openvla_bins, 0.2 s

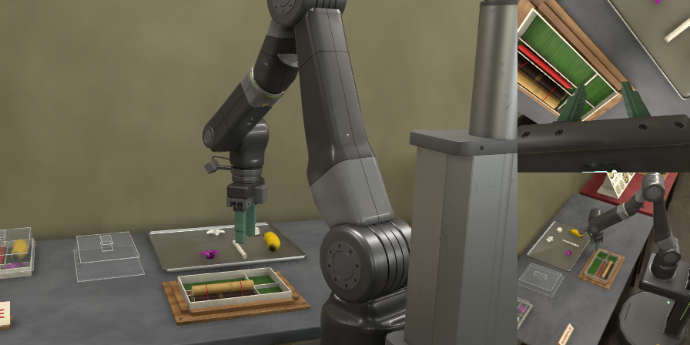R -29 136 1279, -2 98 20, 35 -18 92, 50. Base. Camera 504, 2 -98 -20

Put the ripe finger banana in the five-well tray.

141 120 170 128 181 138 115 128 128 128
